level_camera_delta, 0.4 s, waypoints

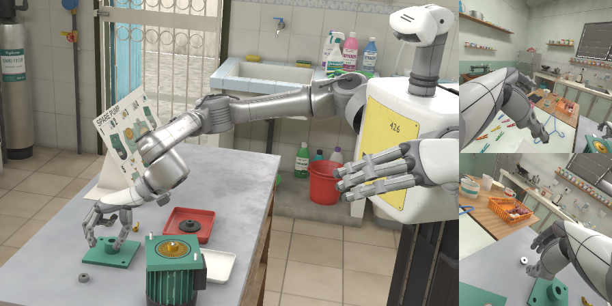R -250 708 1136, -20 97 -12, -97 -21 -8, 37, tips 14 24 134, 26 78 136, 6 77 136, -11 43 71. L 220 328 733, -67 62 40, 69 32 65, 104, tips 9 10 133, 25 -112 135, 7 -113 135, -11 -113 131. Base. Camera 818, 2 38 93, 100 -6 0

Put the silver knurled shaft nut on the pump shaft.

R448540498513511476501t500500500r500500499 L500500500500500500500 B500500500
